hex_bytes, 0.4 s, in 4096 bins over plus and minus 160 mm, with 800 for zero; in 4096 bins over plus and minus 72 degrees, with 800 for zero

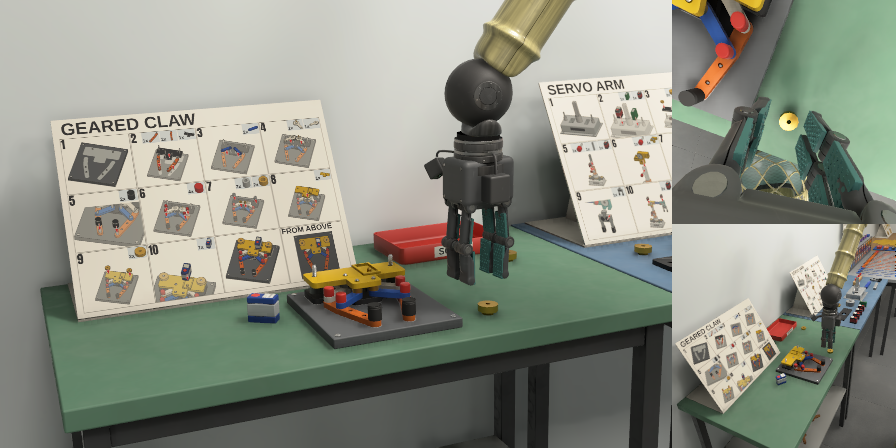R 177 359 1195, -1 100 0, 89 0 46, 41. Base. Camera 1188, -1 24 97, 100 4 0

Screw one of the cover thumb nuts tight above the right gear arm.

79A8708B78017FC6E4A22800800800
